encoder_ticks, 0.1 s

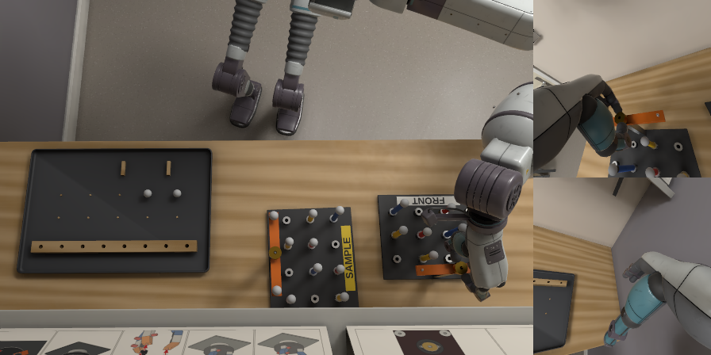R joints 118 65 -42 100 -113 102 -146, 734 -473 317, 0 0 -100, 98 -20 0, 119, tips 21 -14 152, 30 130 154, 6 130 155. L joints 146 86 -96 112 64 -89 64, 654 589 151, -2 0 -100, -75 -67 2, 10, tips 24 -36 133, 26 -79 135, 9 -54 91. Torso joints 292. Camera 854 236 1154, -26 -7 -96, -29 96 0
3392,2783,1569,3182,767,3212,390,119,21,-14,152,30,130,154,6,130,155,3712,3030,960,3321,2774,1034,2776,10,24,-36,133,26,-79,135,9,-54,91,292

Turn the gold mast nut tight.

3391,2783,1569,3182,767,3211,389,119,21,-14,152,30,130,154,6,130,155,3694,3076,986,3299,2886,1192,2476,0,25,-42,131,28,-71,132,9,-54,87,292
